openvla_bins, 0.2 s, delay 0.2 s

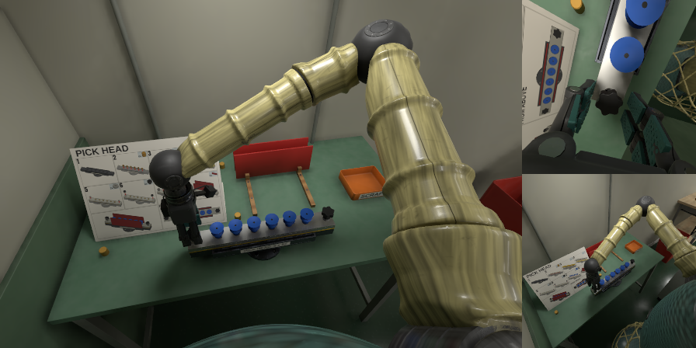R -191 156 701, 0 72 70, 21 68 -70, 51. Base. Head -22 44. Camera 1575, 0 -72 -69

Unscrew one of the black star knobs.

127 128 127 128 182 180 116 128 128 128 128 128
